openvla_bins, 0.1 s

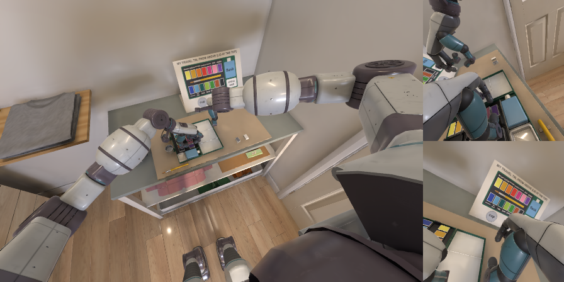R 7 -124 829, 1 55 83, -13 -82 55, 26, tips 24 26 133, 25 90 135, 9 55 92. L -109 19 828, 5 64 77, -89 38 -27, 17, tips 24 -32 133, 26 -83 135, 9 -55 80. Camera 733, 0 -55 -83

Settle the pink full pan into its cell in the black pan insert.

128 128 128 128 128 128 56 128 128 128 128 128 128 128 128 128 124 132 121 128 116 113 34 128 128 128 128 128 128 128 128 129
